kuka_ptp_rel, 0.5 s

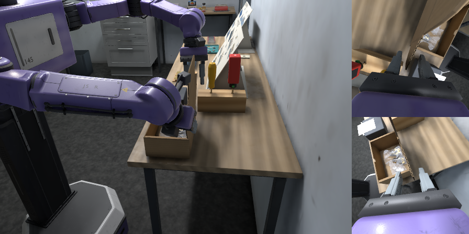R joints 88 27 80 47 119 80 -103, 669 -117 150, 3 71 -71, 100 -4 0, 45. L joints 98 40 76 77 87 79 -58, 622 173 155, 12 -32 -94, -93 -37 1, 44. Torso joints 747. Base. Camera 854 -686 530, -29 81 -51, 95 32 -5

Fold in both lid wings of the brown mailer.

R: PTP_REL {A1 -0.17, A2 -0.35, A3 -0.01, A4 -0.39, A5 -0.02, A6 0.02, A7 -0.06}
R: GRIP(38.0)
L: PTP_REL {A1 -0.21, A2 -0.25, A3 -0.05, A4 -0.23, A5 0.03, A6 -0.20, A7 0.10}
L: GRIP(37.1)
